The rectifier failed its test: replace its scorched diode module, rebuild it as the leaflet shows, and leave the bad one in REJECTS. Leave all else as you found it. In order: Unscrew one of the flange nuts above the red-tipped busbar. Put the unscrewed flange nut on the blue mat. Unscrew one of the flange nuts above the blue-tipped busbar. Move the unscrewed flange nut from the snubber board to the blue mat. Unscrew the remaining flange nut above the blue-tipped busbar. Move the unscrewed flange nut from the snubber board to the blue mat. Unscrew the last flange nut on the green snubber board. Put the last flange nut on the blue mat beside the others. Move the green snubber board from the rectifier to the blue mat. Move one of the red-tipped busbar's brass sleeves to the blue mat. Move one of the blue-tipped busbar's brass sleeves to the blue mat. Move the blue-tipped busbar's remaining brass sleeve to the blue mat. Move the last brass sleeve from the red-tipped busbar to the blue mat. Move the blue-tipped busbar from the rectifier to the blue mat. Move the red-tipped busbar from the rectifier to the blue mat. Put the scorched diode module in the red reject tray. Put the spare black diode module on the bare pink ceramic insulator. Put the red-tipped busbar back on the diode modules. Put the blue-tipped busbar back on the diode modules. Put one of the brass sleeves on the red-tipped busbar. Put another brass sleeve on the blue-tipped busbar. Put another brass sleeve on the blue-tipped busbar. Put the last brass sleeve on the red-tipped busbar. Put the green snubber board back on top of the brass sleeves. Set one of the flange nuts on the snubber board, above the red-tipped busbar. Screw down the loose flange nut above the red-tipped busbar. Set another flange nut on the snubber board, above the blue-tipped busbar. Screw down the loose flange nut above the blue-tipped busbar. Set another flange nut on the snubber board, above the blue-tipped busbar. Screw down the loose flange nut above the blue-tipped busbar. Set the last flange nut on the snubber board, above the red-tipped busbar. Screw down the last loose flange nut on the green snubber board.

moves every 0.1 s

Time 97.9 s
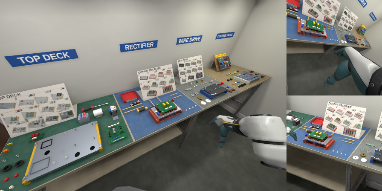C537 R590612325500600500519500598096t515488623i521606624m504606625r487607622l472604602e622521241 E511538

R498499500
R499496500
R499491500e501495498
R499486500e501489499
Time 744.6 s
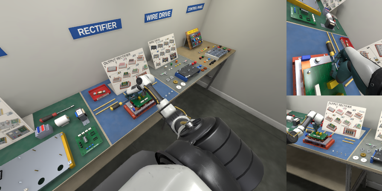C547 R479654382492600500401492513000t518535606i518557608m506543572r490540564l479539558e546618313 E460548

R502498497501549500500r500501498
R501499498501549500500
R501499498501549500500
R501499498501548500500
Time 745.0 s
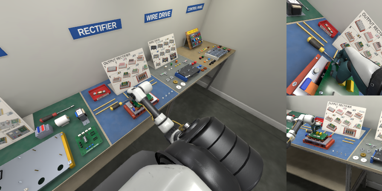C547 R480654382494600506432492573000t517535606i519556608m506543570r490541562l478540556e541628298 E460548

R500499497500549499500
R500499497500551499500
R500499497500553499500
R499499497501555499500
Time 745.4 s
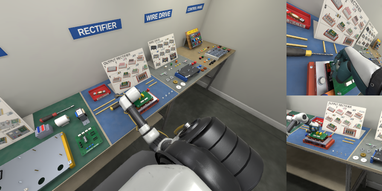C547 R481654382499600507498492600000t517535606i519555608m506543569r490541562l478540556e521630288 E460548

R498498498501550499500
R497498498501530499500t502504499
hold
Rt503505498i500496498
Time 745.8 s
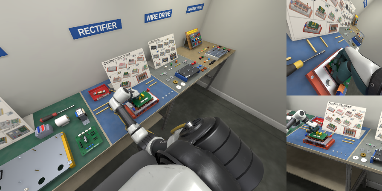C547 R481654381504600508543491590000t516535606i519555608m506543569r490541562l478540556e510627289 E460548

hold
Rt502504499i501497499m500500499
Rt500501500i500499500m500501500
Rt500498500i500502500m500500501
Rt500496500i500504500m500500501
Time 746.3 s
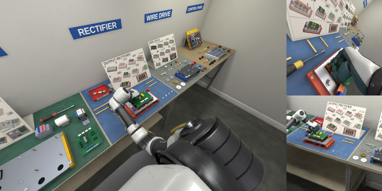C547 R481654381504600508542491590000t515534606i519556608m506543570r490541562l478540556e510627289 E460548

Rt501494501i500505499
hold
Rt500498500
Rt500499499
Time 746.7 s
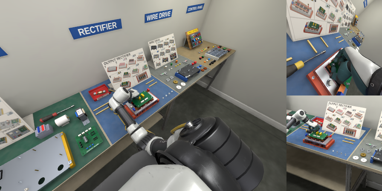C547 R481654381504600508542491590007t516530606i519560607m506543570r490541562l478540556e510627289 E460548

R500498499500493500500
R500497500499473500500t500501500i499502501m500500501r500500501l500500501
R500496500499454500500t501502500i499502500m500500502r500500502l500500502
R500496500500447501500m500500502
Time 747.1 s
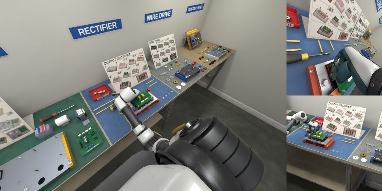C547 R481653382501600507500493600007t516531606i518562608m506543571r490541563l478539558e518630288 E460548

R500496500501447501500t501501500m500500502r500500502l501500502
R499497500501449501500m500500502r500500502
R498498500500451501500m500500502
R497498500499451501500r500499501
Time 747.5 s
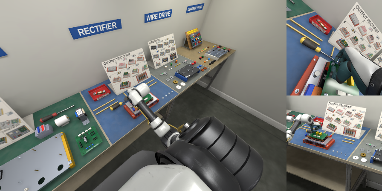C547 R480653382495600506434492575006t517532606i518562608m506543573r490541565l479539559e538629295 E460548

R497498499499452501500
R498498499500452501500
R498500499500450501500
R498499499499451502500
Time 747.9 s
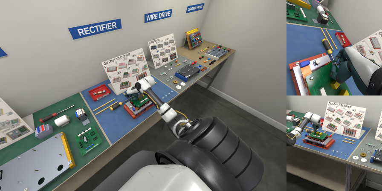C547 R479654381493600501401493514006t517532606i518562608m506543574r490540566l479539559e547620310 E460548

R498498499499468502500
hold
Rt500499501
hold
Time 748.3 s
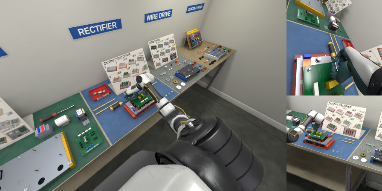C547 R479654381491600499400491496006t518532606i518562608m506543574r490540566l479539559e544616316 E460548

Rt500504500i501495500
Rt499504500
Ri500495500
Rt499499500i500495500
